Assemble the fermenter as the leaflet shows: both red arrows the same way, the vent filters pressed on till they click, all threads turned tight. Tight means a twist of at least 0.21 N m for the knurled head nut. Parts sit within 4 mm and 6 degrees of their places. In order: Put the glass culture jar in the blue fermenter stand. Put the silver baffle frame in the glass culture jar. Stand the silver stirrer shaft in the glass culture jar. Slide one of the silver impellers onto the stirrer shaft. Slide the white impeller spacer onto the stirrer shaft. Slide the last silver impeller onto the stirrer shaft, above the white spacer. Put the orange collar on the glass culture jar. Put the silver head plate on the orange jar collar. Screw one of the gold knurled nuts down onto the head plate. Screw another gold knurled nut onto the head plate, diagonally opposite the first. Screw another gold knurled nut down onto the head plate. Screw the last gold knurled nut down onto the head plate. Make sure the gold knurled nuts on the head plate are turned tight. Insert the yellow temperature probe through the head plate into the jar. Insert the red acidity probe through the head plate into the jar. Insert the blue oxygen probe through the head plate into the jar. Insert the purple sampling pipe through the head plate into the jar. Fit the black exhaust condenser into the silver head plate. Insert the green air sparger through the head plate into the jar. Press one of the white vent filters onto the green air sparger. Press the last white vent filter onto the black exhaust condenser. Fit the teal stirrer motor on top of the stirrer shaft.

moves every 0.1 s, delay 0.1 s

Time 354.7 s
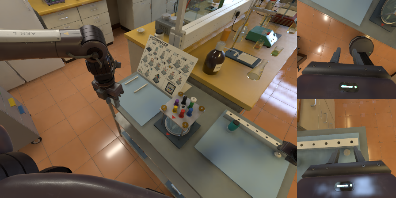C551 R666671303542582539569500428045e628560221 L462623341500600500588500452037e399534306

hold
R499507500501500500500
R499515500
R500520499
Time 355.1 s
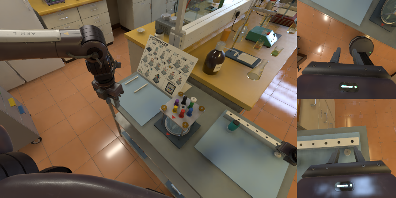C551 R666673304541582540569500428045e628561222 L462623341500600500588500452037e399534306

R499521500
R499518499
R499512499
R499505499
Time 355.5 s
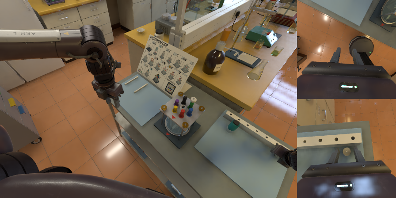C551 R666682303541582540569500428045e627566227 L462624341500600500588500452037e399534306

R499500499
hold
R499499499500500500460
R499499499500500500460
R499499499500500500460
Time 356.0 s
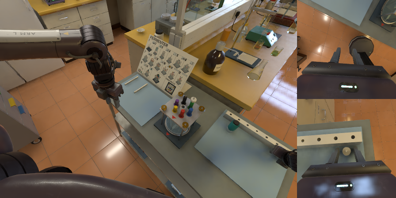C551 R666683303541582540569500428045e627567228 L462623341500600500588500452037e399534306

hold
R499499499500500500469
hold
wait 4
R499489500
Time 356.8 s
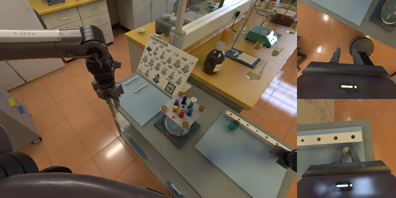C551 R666683303541582540569500428026e627567228 L462623341500600500588500452037e399534306

R499478500e503488494
R499470499e504484489
R495467500500499500500
R480468508500495500500
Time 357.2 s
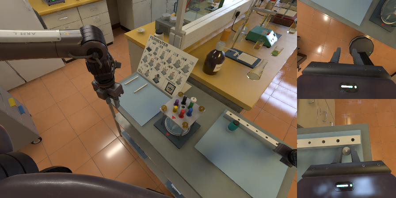C551 R666677303541582540569500428026e628562224 L461624341500600500588500452037e399534306

R463471517500491500500
R452474522500489500500
R448475524500487500500e500494505
R446474525500487500500e501492509
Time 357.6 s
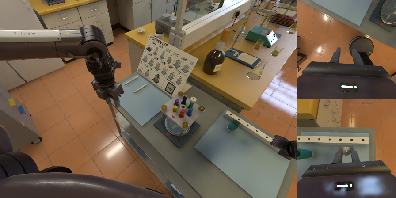C551 R655664309537582544576501435026e629558218 L462623341500600500588500452037e399534306

R446474524500487500500e500494512
R446474523500487500500e499495515
R447474523500487500500e498495519
R447474523500487500500e497494523
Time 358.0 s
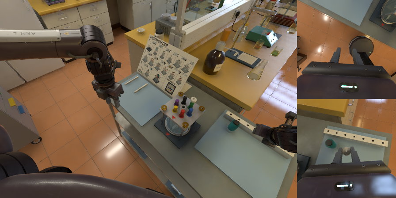C551 R628651321527582551589500454026e629555222 L462624341500600500588500452037e399533306

R447474524500486500500e496493526
R447474523500487500500e493491529
R447474523500487500500
R446474522500487500500
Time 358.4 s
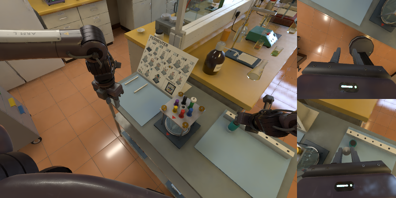C551 R605640332516582556596500472026e628552232 L462624341500600500588500452037e399534306

R447474522500487500500
R447474523500486500500e485488537
R447474523500487500500
R448474522500487500500
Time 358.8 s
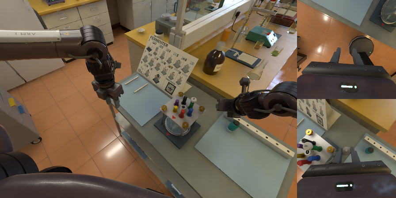C551 R581629343504582558600500493026e623548246 L462624341500600500588500452037e399534306

R447474521500487500500
R448474521500487500500e475488534
R451477520500488500500e474487531
R462490515500490500500e479494523
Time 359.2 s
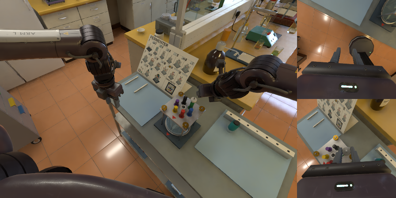C551 R558617353493582557599500513026e614543261 L462624340500600500588500452037e400533306

R475505509500493501500
R489513504
R498514500
R502509498501500500500
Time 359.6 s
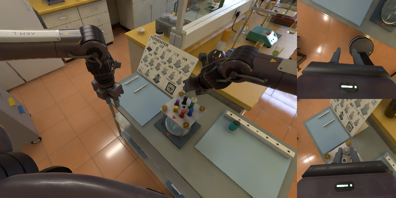C551 R546618359486582555597500524026e608542269 L462624340500600500588500452037e400533305

hold
hold
hold
hold
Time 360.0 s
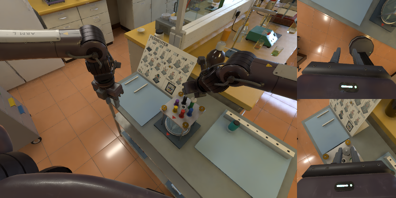C551 R546620359486582556597500524026e607544269 L462623340500600500588500452037e400533306

hold
R502499499
R502499498
R502499498
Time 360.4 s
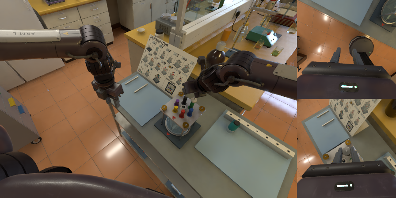C551 R546620359486582556597500524026e608544269 L462624340500600500588500452037e400533305

hold
hold
R500504499
R500509498
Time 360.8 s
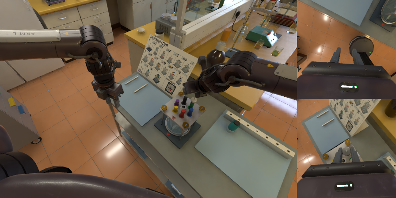C551 R546620359486582556597500524026e608544268 L462624340500600500588500452037e400533306

R501510498
R501508498
R501504498
hold
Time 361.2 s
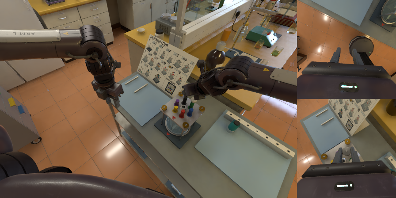C551 R546624359486582556597500524026e608546269 L462624340500600500588500452037e400533306

hold
R500499499
hold
R500501499
R500503498
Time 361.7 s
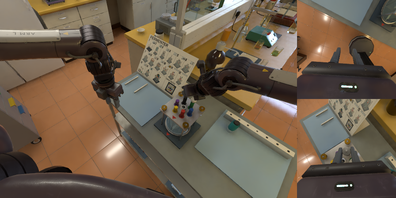C551 R546625359486582556597500524026e608546269 L462624340500600500588500452037e400533306

R500504498
R501504498
R501504499
R501506498
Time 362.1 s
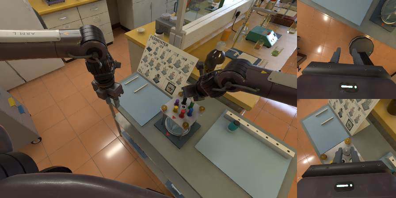C551 R546626359486581556597500524026e608547269 L462624340500600500588500452037e400533306

R501508498
R501500500500500500500
R501500499499500500500
hold
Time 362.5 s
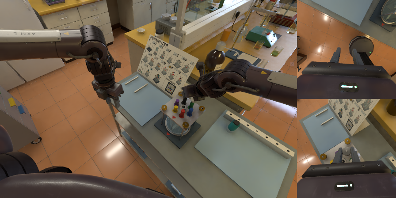C551 R546626359486581557597500524026e608548269 L462624341500600500588500452037e400533306

hold
hold
hold
hold
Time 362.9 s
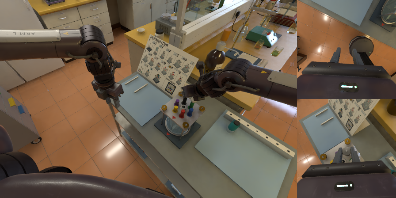C551 R546626359486581556597500524026e608547269 L462623340500600500588500452037e400533306

R500499499
R500498498
R500497497
R501497496500500500500
R501499497
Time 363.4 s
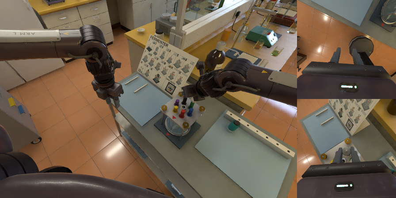C551 R546625358486582556597500524026e608547269 L462624340500600500588500452037e400533305

R501501498
R501502499
R501503499
hold
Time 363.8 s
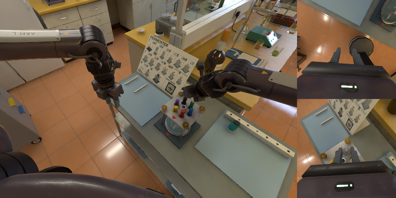C551 R546626358486582556597500524026e608547269 L462623340500600500588500452037e400533306

hold
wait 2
R500500499
R500502499
R501504498
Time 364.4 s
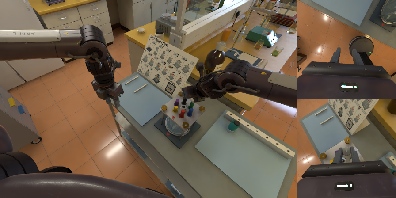C551 R546627358486582556597500524026e608548269 L462623340500600500588500452037e400533306

R501504498
R501504499
R500504498
hold
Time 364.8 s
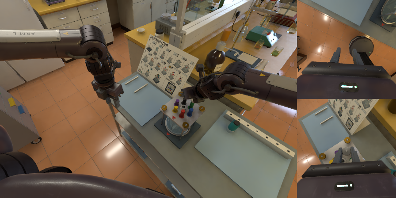C551 R546628358486581556597500524026e608549269 L462624340500600500588500452037e400533306

hold
R500506498
R500507498
R501509498
R501511498
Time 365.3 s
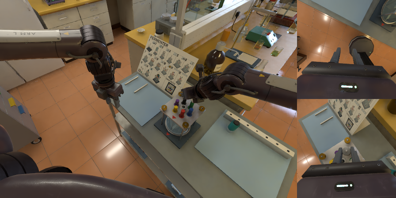C551 R546628359486581557597500524026e608549269 L462624341500600500588500452037e400534306

hold
hold
R500506498
R500502498
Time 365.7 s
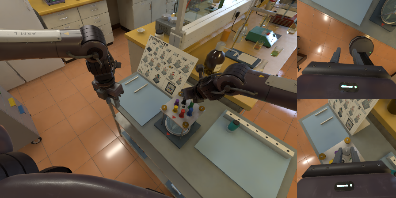C551 R547628359486581557597500523026e608550270 L462624341500600500588500452037e400534307

R500501498
hold
hold
R500499498
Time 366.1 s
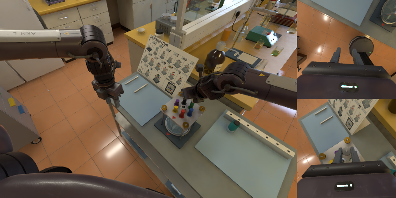C551 R546628358486582556597500524026e608549269 L462624341500600500588500452037e400533306

hold
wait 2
R500499498500500500510
hold
hold
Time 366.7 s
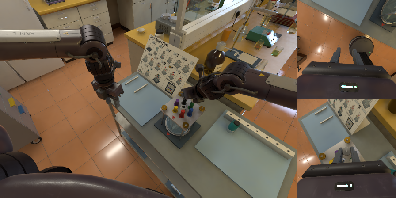C551 R546628358487582556597500524026e608549269 L462623340500600500588500452037e400533305

hold
R501499499
hold
hold
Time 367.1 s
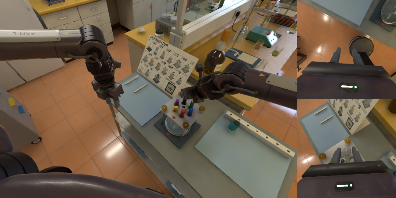C551 R546628358486582556597500524036e608549269 L462623340500600500588500452037e400533306

hold
R501491498
R501481498
R501471498
R505468497499500500504
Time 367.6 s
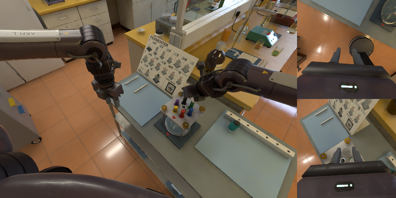C551 R546624358486582556597500524036e608547268 L462624340500600500588500452037e400533305

R523482493497500499500e507489491
R542502489494500498508e514495483
R552515487493500499500e516502481
R555521486493500499512
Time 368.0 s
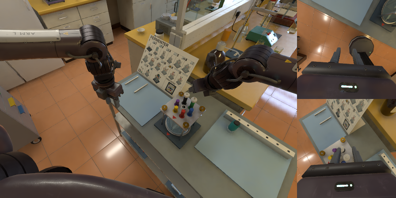C551 R556617356488584552597499524036e613543263 L462623340500600500588500452037e400533306

R556524486493500498500
R554524486493500498509
R554523486493500498500e507503489
R554523486492500498504
